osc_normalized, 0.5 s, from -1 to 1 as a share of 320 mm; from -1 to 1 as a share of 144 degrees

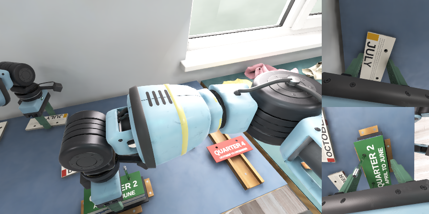R 357 110 828, 0 0 -100, -95 -31 0, 72. L 630 439 774, -1 0 -100, -98 -21 1, 56. Base. Head 0 44. Camera 219 0 1239, 72 0 -69, 0 -100 0

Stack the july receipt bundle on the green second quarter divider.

[0.032, -0.025, 0.070, 0.000, 0.000, 0.028, -0.36, -0.022, -0.022, 0.050, 0.000, -0.003, -0.028, 0.11, 0.000, 0.000, 0.000, 0.000, 0.000]
